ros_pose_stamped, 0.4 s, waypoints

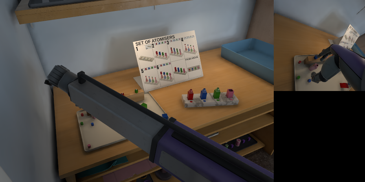R 884 64 924, 1 1 -100, 46 -89 0, 51, tips 15 13 122, 24 82 123, 6 77 123, -8 31 78, -18 32 70. Base. Camera 170 331 1466, 63 -52 -57, -66 -75 -5
pose: {position: {x: 0.8838, y: 0.0642, z: 0.9239}, orientation: {x: -0.971, y: -0.238, z: -0.003, w: 0.002}}
gripper: {position: 0.0514}
thumb: {thumb_x: 0.0155, thumb_y: 0.0132, thumb_z: 0.1223}
index: {index_x: 0.0238, index_y: 0.0820, index_z: 0.1233}
middle: {middle_x: 0.0061, middle_y: 0.0773, middle_z: 0.1231}
ring: {ring_x: -0.0084, ring_y: 0.0314, ring_z: 0.0779}
little: {little_x: -0.0181, little_y: 0.0323, little_z: 0.0701}
base: {forward: 0.0000, left: 0.0000, turn_left: 0.000}

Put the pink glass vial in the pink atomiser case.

pose: {position: {x: 0.8767, y: 0.0345, z: 0.9015}, orientation: {x: -0.990, y: -0.138, z: -0.002, w: 0.000}}
gripper: {position: 0.0320}
thumb: {thumb_x: 0.0155, thumb_y: 0.0232, thumb_z: 0.1224}
index: {index_x: 0.0238, index_y: 0.0706, index_z: 0.1231}
middle: {middle_x: 0.0061, middle_y: 0.0679, middle_z: 0.1231}
ring: {ring_x: -0.0084, ring_y: 0.0313, ring_z: 0.0770}
little: {little_x: -0.0177, little_y: 0.0329, little_z: 0.0703}
base: {forward: -0.0001, left: 0.0000, turn_left: 0.000}
